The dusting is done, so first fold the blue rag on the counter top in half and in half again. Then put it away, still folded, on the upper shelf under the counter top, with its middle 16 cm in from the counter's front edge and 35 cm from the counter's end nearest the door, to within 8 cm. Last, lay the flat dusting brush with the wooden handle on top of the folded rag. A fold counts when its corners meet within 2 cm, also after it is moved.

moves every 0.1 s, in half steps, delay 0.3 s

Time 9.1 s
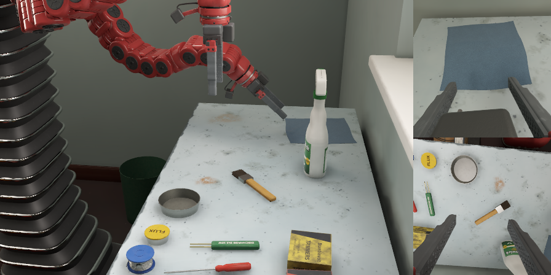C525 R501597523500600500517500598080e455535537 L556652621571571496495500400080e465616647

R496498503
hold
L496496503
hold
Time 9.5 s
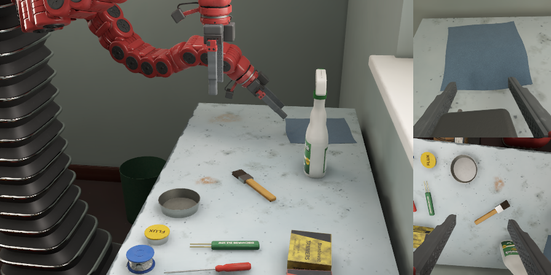C525 R502597523500600500517500599080e455535537 L556652622571571496495500400080e465616647

hold
hold
R515522504495492497500 L514514500500500500496
R529548505491484493500 L530530497500500500492
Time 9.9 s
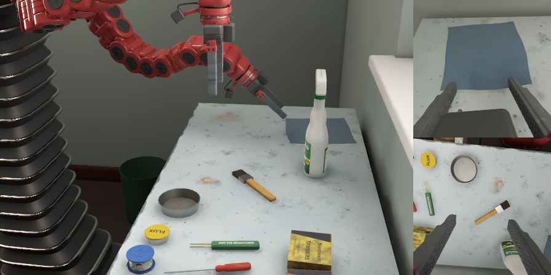C525 R501597523500600500517500598080e455535537 L556652622571571496495500400080e465616647

R536564508488480492500 L544544495
R534560508488480492497 L548544494
R524552512490480492500e505562515 L544538495500498498500e525486490
R518544513492482489500 L536536496e535480482
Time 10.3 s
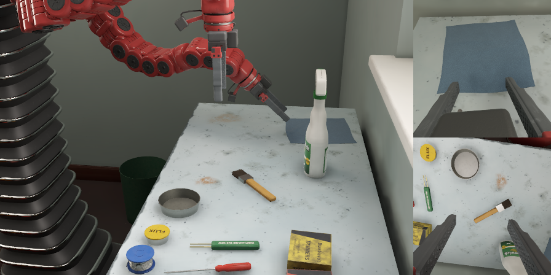C525 R505603523502600497511503599080e456537539 L559655621570571496495500400072e466616646

R513538516492484491500 L532526495e533472482
R511534514492486491500 L526516496500502498497e530468485
R504534513493486493500 L511508502e515482491
R509530519492484491497 L496506511
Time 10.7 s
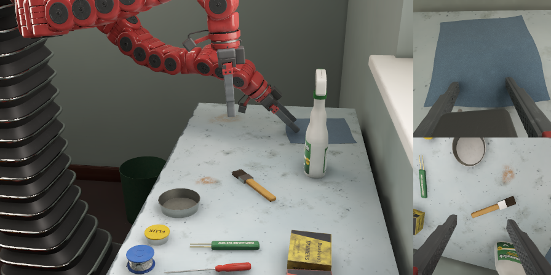C525 R510613525508599492500508600077e456547542 L567664620571571497496500400072e472614643

R516520522490482491497 L469506507501500506500
R513516518493486493500e509590543 L442506508502502512500e485516509
R504514511495492495500e518616560 L418506506503504516500
R496524511499496494500e525626577 L396506508501504520500e440538506
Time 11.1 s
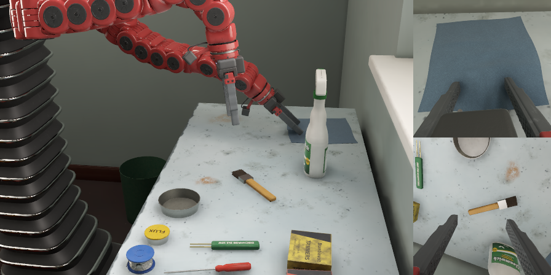C525 R512619528514598488490513599074e454552544 L568665619571570497496500400069e474611642

R483536505500500498500e522608581 L375506507502506526500e443534532
R483534509498498498500e516572572 L376508511505504528500e456526542
R488526512496496499500e512546557 L375508503507508527500
R499518516493494497500e511534551 L366508501505510528500
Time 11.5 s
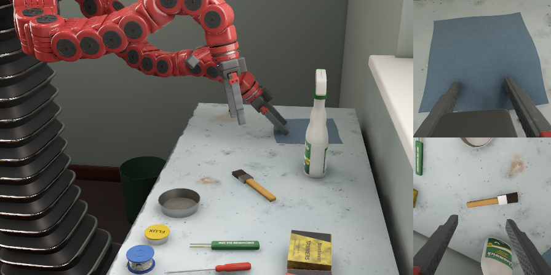C525 R514621530520597486484517597074e455565552 L555665620566575495493499400069e466618643

R499514518493492497500e510528547 L379508505504508526500
R497518517493492497500e506530550 L385508505504506526500
R495520517493490495500e506534558 L385508505504506524500
R494528523493486493500e502540569 L385508505504506524500
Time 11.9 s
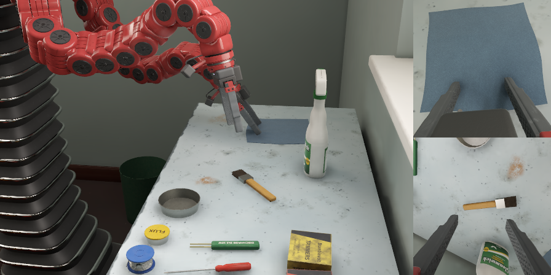C525 R513626532522596485481519596074e457576564 L534665621555583494489500401069e457622650

R492528526493486493497e499540567 L397508505504504522500
R492524522493488495500 L422508505503504518500
R493516515493492497500 L448508505502502514500
R494512513495494497500 L462506503502502510500e486500488
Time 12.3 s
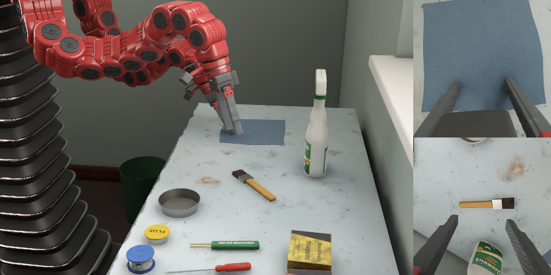C525 R512630535527595483475524594074e458582574 L514666622544590494485500401069e448625652

R496510513495494497500e498516527 L465506500502502510500e464498455
R496508511495494497500e500518524 L462506504502502510500e451496439
R494510513495494497500e500520524 L458506505502500510500e455494449
R491518520493490495500e492528538 L441506508504500511500e445488451
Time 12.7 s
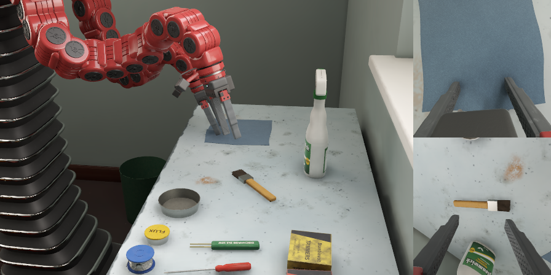C525 R511634538530594482470527592071e457586582 L505666622538592494484500401069e444625652

R485530533490484491500e484542558 L421506512504500513500e429478443
R479540544488478490500e475554569 L407508516503502518500e421470443
R477538544486478490500e469558566 L408508518503500518500e427468454
R481526532489484494500e474544547 L431508514504500513500e453478472
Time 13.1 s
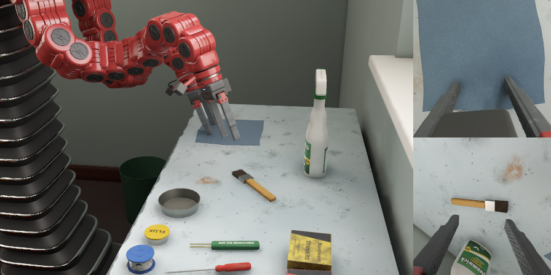C525 R510637540534592480466532589071e457589588 L497666623533594495484500401069e435624643

R493512515 Le477488484
hold
R500502502500500500500 L496506503501500504500
hold
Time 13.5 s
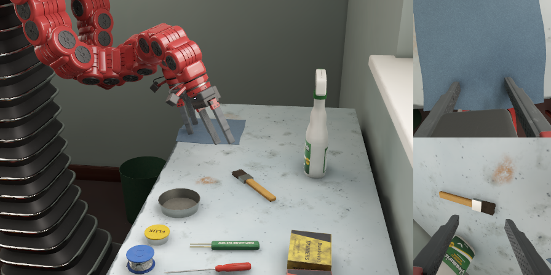C525 R507643547542588478458540582071e452599599 L483666625526597496483500401069e422619634

L496506503
hold
hold
R498496502
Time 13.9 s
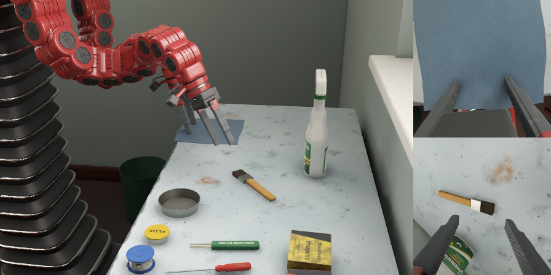C525 R507644547542588478458540581071e451600600 L483666625524597496483500401069e421618633

R496496503
hold
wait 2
L492506503
L489506504
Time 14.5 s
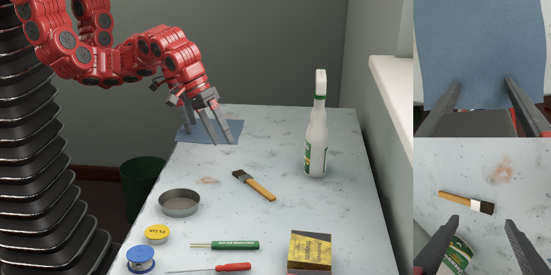C525 R507644548542588478458540581071e451600600 L483666625524597496483500401069e421618633

L489506504
hold
hold
hold
hold
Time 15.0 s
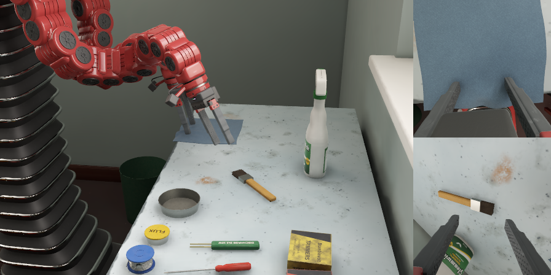C525 R507644548542588478458540581071e451600600 L482666626524597496483500401069e420618634

R498490502e500492500 L496500503e498496500
R498478502e500480500 L496488503e498484500
R498462502e502464500 L498470502e500468500
R498446500e502454500 L500448500e504456499
R498440500e504448497 L498440500e504448497
R498440500e504448497 L498440500e503446495
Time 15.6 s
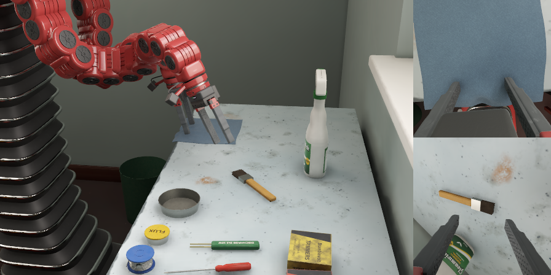C525 R507642548542588478458540581071e451598601 L481666626524597496483500401069e420617634

R498446500e502450498 L498446502e502448498
R498450500e500452500 L500450502e502452500
R498452500e500454500 L500452502e502454502
R498452500e500454500 L498452500e502454502
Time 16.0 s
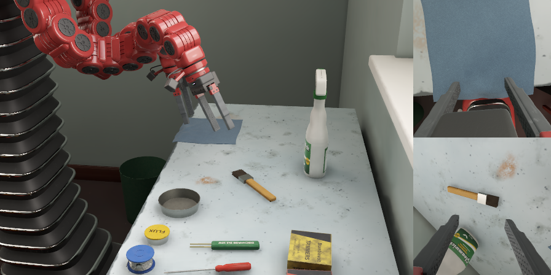C525 R507632548542588478458540581071e452589601 L481656626524597496483500401069e420608633

R498448502e502452498 L498448500e502450500
R498446502e502450500 L498446500e502450500
R498448502e500450500 L498448502e502450500
R498454500e500454500 L498454502e503456504
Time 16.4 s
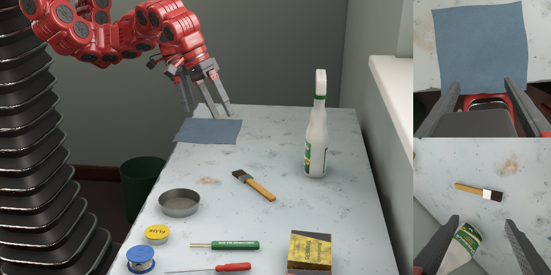C525 R507624548542588478458540581071e452580601 L481647626524597496483500401069e420599633

R498464500e498460498 L498466502e499462506
L498480500
hold
hold
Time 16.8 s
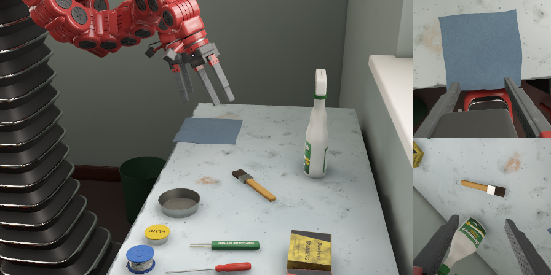C525 R507615548542588478458540581071e452571601 L481638626524597496483500401069e420590633

hold
hold
hold
R503518495509496505500 L497502509507512495500e488504500
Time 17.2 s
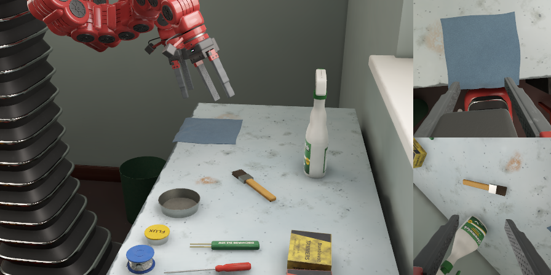C525 R507612548542588478458540581071e451568601 L481636626524597496483500401069e420587634

R510542490518492509497 L497508517512526490497e472506503
R508566486524488510500 L496514521518534485500e460508503
R503576491524484508500 L493516519518536485500e456508505
R489582506517480505500 L496514521520536484500e456508505
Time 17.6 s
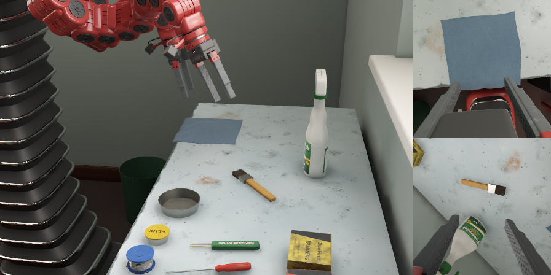C525 R507614547540590481456537582071e451568599 L481636626525597497479503402069e419587634

R479584520511476504500 L496512521518536485500e457508507
R467580534502476500500 L496514523518536485500e457506507
R459574544495474497496 L494516523518536485496e455506512
R453566555488474492500 L492516522520536484500e454512518
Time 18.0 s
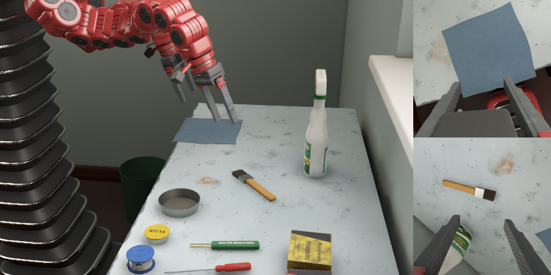C525 R508629546536593497446524581068e451572586 L481639630534594501458516411066e411589635

R453556555486476492500 L494512521518532485500e462522527
R464536541489484494500 L494510515512522490500e480528528
Le496526525
Le510524523
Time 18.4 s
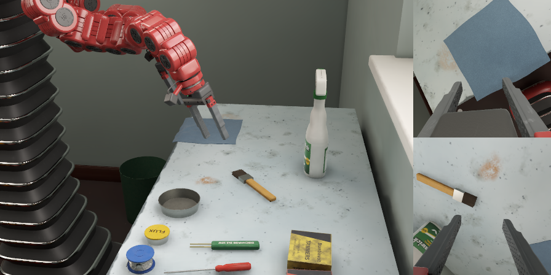C525 R501643554539592500434528570064e445581592 L480642634543590503441531425062e403590637

R498500502 L500498498500502500500e512522522
R481512521493494497500e474524527 L497504505505512495500e499524531
R463524545488486492500e448540554 L492510514511522492500
R465520543488486492500 L491508516511520492500e487526541
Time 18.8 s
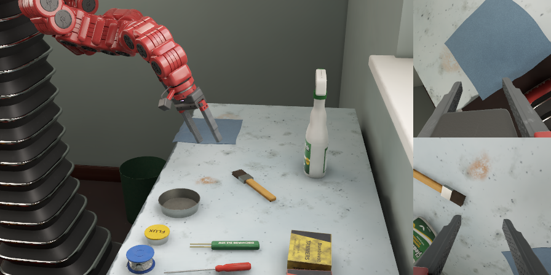C525 R497646558540592499431531565064e441585599 L480644635546589504437535431062e401595642

R478510524 L494504511505512495500e502526538
Le516522536
Le522520533
L502496498e524516532
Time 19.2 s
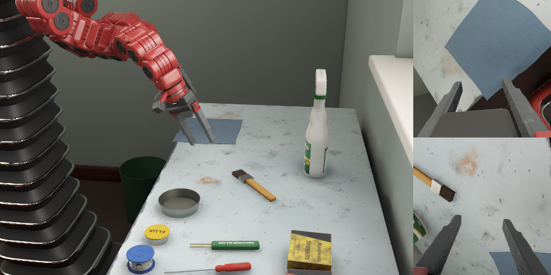C525 R492650564544590497428537559064e434590606 L479645637550587503432541440062e399599648

R496498503498498500500 L500496500500502498500e522514531
R480506526493492495500 L493502507505512495500e499514531
R464516549486486490500 L490510514510522490500e479514530
R463516547488488492500 L490510514511520492500e481512530
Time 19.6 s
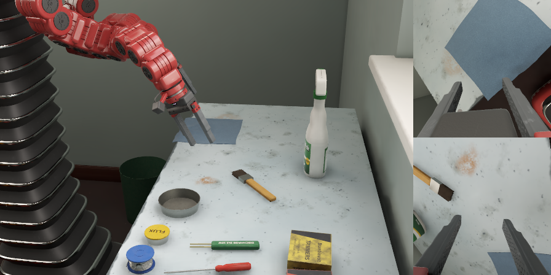C525 R493651564544590496428538558064e433590607 L480645637550586503431542441062e403603654

L493506509e498510527
R493500507 L500500502502504498500e514508524
R497502505498498498497 L502500500502504498497e516508524
R482508527493492495497 L497506507507514495497e497508531
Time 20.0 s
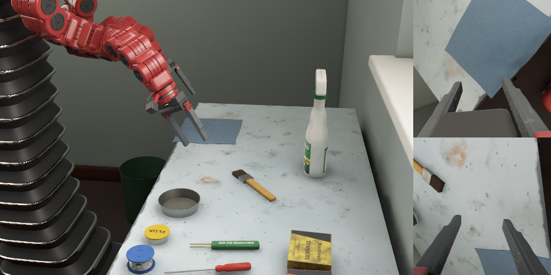C525 R487653571548587494426544551064e426593614 L478647639554584502427548450062e401606660

R461514557486486490500 L490512514512524490500
R448514576482482487500e396520567 L483518521516532487500
R443514583479480485500e374528560 L482520523518536485500
R447512582479480483500e371524551 L486522523518536485500
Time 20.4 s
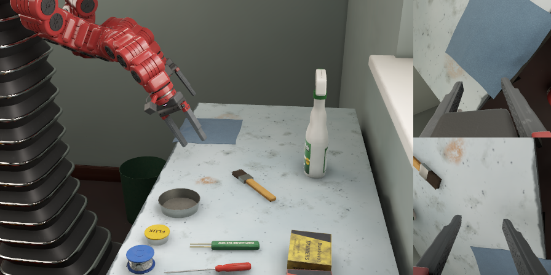C525 R486654574550587493425547547061e423593617 L479648639556583501426551456059e402607665

R449512584481480483500e372512544 L489522520518536485500
R451510583481482485500e371508530 L488524522518536485500
R455508579483482485500e379506517 L487520518516534487500
R467504554488488490500e412512497 L488514514510524490500
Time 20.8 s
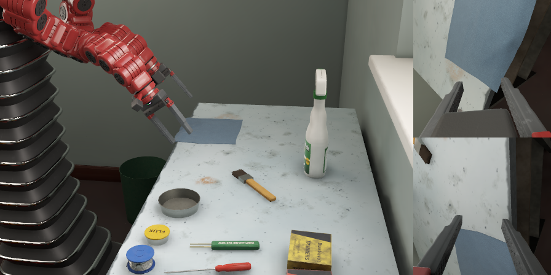C525 R476657589559580489425559531061e402597628 L476652643563578497424561479059e397610676

R482500527e448520481 L493506505505512495500
Re472526468 L498500500
Re479530461
Re483528460
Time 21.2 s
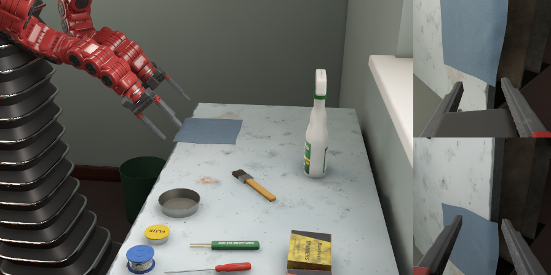C525 R469658601566574488428567518061e381598632 L474656647568573492426568499059e394611688

Re485526458
Re487524458
R491500516497496496500e475514470 L497502505504508497500
R478500538493492493500e456500489 L492512512511520492500
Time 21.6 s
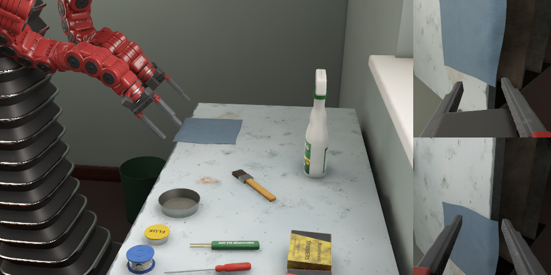C525 R469658601566574488428567518061e377603625 L474656646568573491427568500059e394611689

R475500543490490491500 L490514514512522490500
R481500530 L490510512
hold
hold
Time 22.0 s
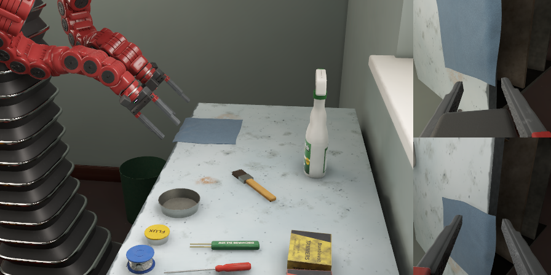C525 R467658605568572488429569514061e372606620 L474657648569571489429570508059e394611691

hold
hold
hold
R500498498
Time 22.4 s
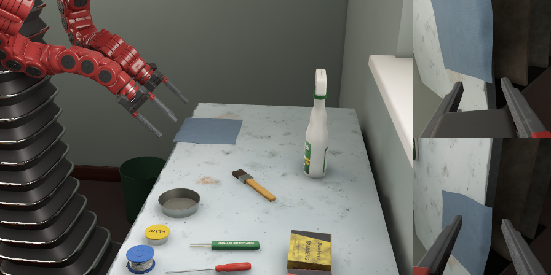C525 R466658607570571488430571511061e368605621 L473658649570570488431571512059e393611695

R499498496
hold
hold
hold
R500502500500500500494 L500502500500500500495
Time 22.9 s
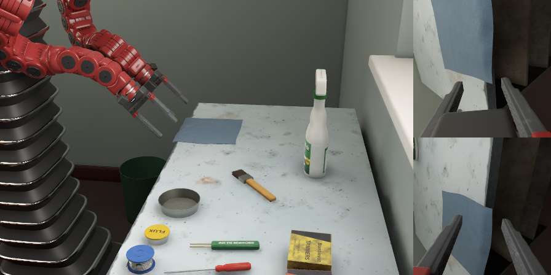C525 R466658607570571488430571511061e369605621 L473658649570570488431571512059e393611694

R508516499 L509516503
R516532497500500500489 L517532503500500500493
R522544496 L521542504
R524546496 L525542504
